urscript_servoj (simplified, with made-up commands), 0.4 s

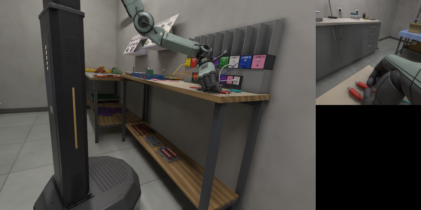R joints 46 25 51 -47 -80 143, 358 -533 849, 11 -49 -86, -98 -21 0, 0, tips 23 41 129, 25 66 131, 8 52 89, -13 48 79. Torso joints 791. Base. Camera -310 -827 934, 69 69 -23, 72 -69 7
servoj([0.7952, 0.4387, 0.8939, -0.8275, -1.3876, 2.4931])
rq_move(255)
set_thumb([0.023, 0.041, 0.129])
set_index([0.025, 0.066, 0.131])
set_middle([0.008, 0.052, 0.089])
set_ring([-0.013, 0.048, 0.079])
set_torso([0.791])
set_base([0.000, 0.000, 0.0000])

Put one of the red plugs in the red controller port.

servoj([0.7919, 0.4189, 0.9502, -0.8237, -1.4147, 2.4678])
set_thumb([0.023, 0.048, 0.126])
set_index([0.026, 0.060, 0.128])
set_middle([0.008, 0.052, 0.083])
set_ring([-0.013, 0.048, 0.073])
set_base([0.000, 0.000, 0.0002])
